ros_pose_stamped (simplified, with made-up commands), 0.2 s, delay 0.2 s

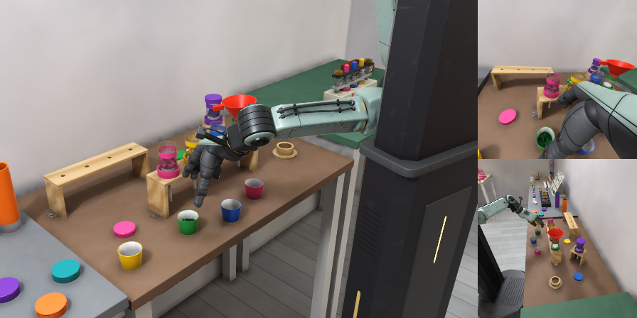R 299 265 127, 14 38 -91, 94 -35 0, 112, tips 19 -10 148, 31 120 151, 8 122 150, -13 48 80. Camera -603 738 733, 74 -49 -47, -54 -84 2
pose: {position: {x: 0.2991, y: 0.2654, z: 0.1273}, orientation: {x: -0.802, y: -0.559, z: -0.173, w: 0.119}}
gripper: {position: 0.1120}
thumb: {thumb_x: 0.0193, thumb_y: -0.0100, thumb_z: 0.1483}
index: {index_x: 0.0308, index_y: 0.1200, index_z: 0.1509}
middle: {middle_x: 0.0082, middle_y: 0.1221, middle_z: 0.1501}
ring: {ring_x: -0.0134, ring_y: 0.0484, ring_z: 0.0798}

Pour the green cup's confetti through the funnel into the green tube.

pose: {position: {x: 0.2994, y: 0.2647, z: 0.1164}, orientation: {x: -0.801, y: -0.558, z: -0.177, w: 0.124}}
gripper: {position: 0.1123}
thumb: {thumb_x: 0.0192, thumb_y: -0.0102, thumb_z: 0.1486}
index: {index_x: 0.0310, index_y: 0.1223, index_z: 0.1506}
middle: {middle_x: 0.0081, middle_y: 0.1223, middle_z: 0.1500}
ring: {ring_x: -0.0134, ring_y: 0.0484, ring_z: 0.0799}
